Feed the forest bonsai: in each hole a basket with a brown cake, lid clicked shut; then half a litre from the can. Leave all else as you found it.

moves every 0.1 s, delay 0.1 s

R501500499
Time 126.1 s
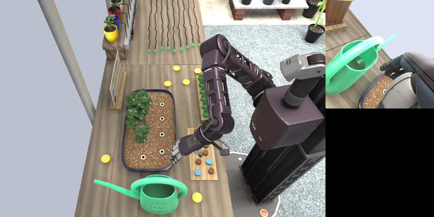C553 R519700349500600500403500478080t513490603i518589604m503590605r489590602l476588586e542637421

hold
Ri501500500r500491501l500498501
Rm501500500r500464495l502480506
Ri502500500m502500500r502446473l505455497
Rr502455456l506448474
Rl504466460
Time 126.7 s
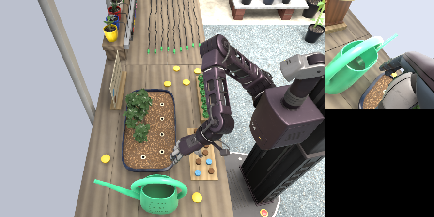C553 R519700349500600500403500478080t513490603i519589604m505590605r490544589l479555590e542637421

Rr501496480l502488467
Rl500499487
Rt500501500i500499500m500499500r500501495l500501495
R504503501500497500500t500512501i500485501m500488500
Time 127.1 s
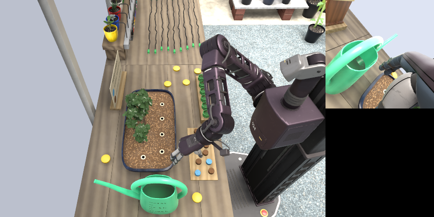C553 R519700349500600500403500478080t513490603i520589604m505589605r492533558l482532552e542637421

R508507503500492500500
R512512504500485500500t500514501i500487500m500488500
R514515505500478500500t500512500i500489500m500488500
R514516506500474500500t500512500i500495500m500488500
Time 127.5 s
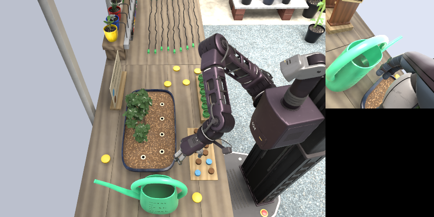C553 R522703350500600500407500464059t513503605i520573605m505577605r492534555l482533550e539639426

R513516506500471500500t500506500i500495500m500495500
R513516505500471500500t500505500i500497500m500495500e490514523
R513516505500471500500t501515498i500491499m500493498r500500499l500500499
R514517505500471500500t500501500i500499500m500499500r500500501l501500500
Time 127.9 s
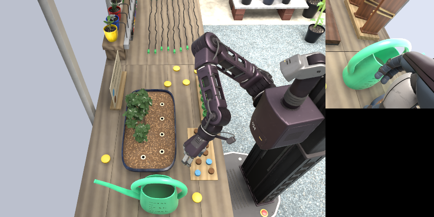C553 R527710353500600500428500430042t513512605i520567605m505567605r492534555l482533550e535645435

R514518505500470500500t501520495i499490498m500490497r500500499l500500499
R515519505500470500500t499494501i500503501m500502501r500500501l500500501
R516519504500471500500e492518512
R517521505500471500500e493517510
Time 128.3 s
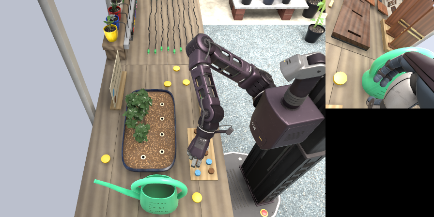C553 R532717356500600500463500407027t513522603i519562605m505562604r492534555l482533550e530654441

R517522505500470500500
R516522505500470500500
R516522505500470500500
R517522505500470500500
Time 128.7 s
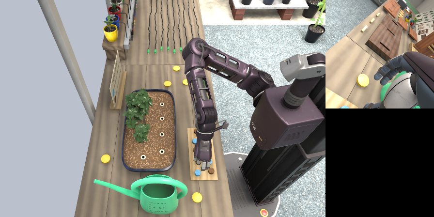C553 R539726358500600499503499400039t512514605i520565606m505566605r492534556l482533550e527662444

R517523505501470500500
R517523505501470500500
R516523505500470500500
R514522505500472500500e493528494
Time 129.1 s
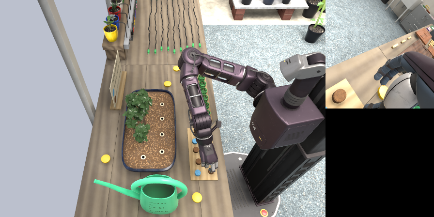C553 R545735361500600500543500410039t512514605i520565606m505566605r492534556l482533550e523676443

R512520504500476501500
R509516502500481501500
R507512501500486500500
R504507500500492500500
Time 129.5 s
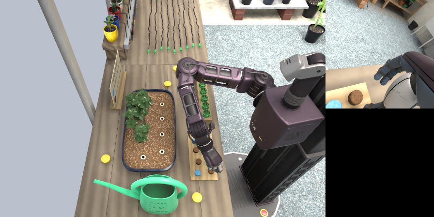C553 R549743362500600500569500428039t512514605i520565606m505566605r492534556l482533550e521684440

hold
hold
hold
hold
hold
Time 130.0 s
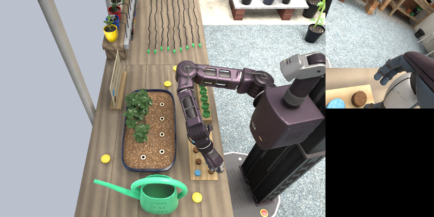C553 R550744362500600500572500431039t512514605i520565606m505566605r492534556l482533550e521685440

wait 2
R502510498
R503520498
R503524498
R502523499e499509497
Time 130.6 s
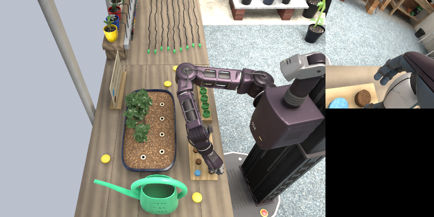C553 R551750362500600500572500431039t512514605i520565606m505566605r492534556l482533550e521689439

R502519499e499507496
R502513499e500506497
R501507499
hold
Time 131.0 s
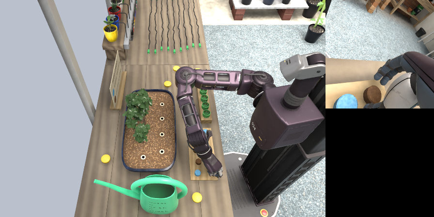C553 R551756362500600500572500431039t512514605i520565606m505566605r492534556l482533550e520691437

hold
Rt501507500i500494500m500495500
hold
Rt500507500i500493500m500495500
Rt500506500i500493500m500495500
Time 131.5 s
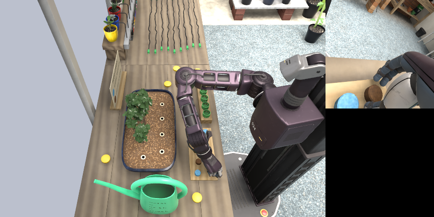C553 R551756362500600500572500431029t513519605i520560606m505561605r492534556l482533550e520691437

Rt500505500i500493500m500495500
Rt500505500i500492500m500495500
Rt500502499i500497499m500499499
Rt500507498i499496498m500498499r500500498l501500499
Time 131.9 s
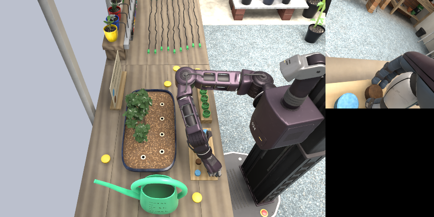C553 R551756362500600500572500431022t513522605i520555607m505557606r492534556l482533550e520691437

Rt501510497i499496498m500497499l501500498
Rr500500497
Ri499495499m500496499l500500498
Rr500500498l500500498
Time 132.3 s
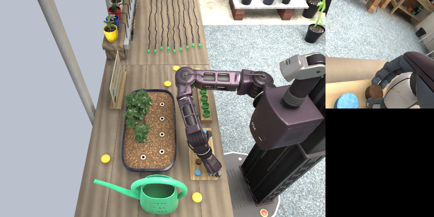C553 R551756362500600500572500431021t512523604i520555606m505558606r492534554l482533548e520691438

Rr500500498l500500498
hold
R501497500i500494498r500500498l500500498
R501491500
